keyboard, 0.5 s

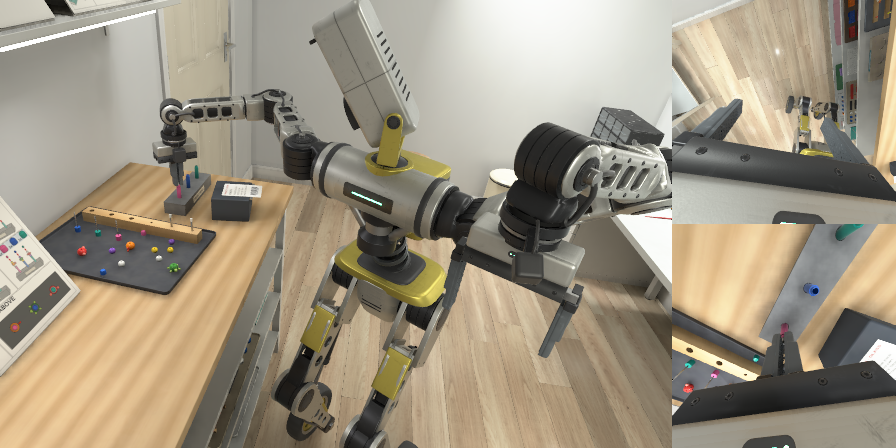R -404 646 1238, 0 100 1, 81 0 58, 4. L 231 368 418, 0 100 0, -81 0 58, 110. Base. Camera 742, 5 52 85, 99 -10 0

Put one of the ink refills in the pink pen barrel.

R> z29
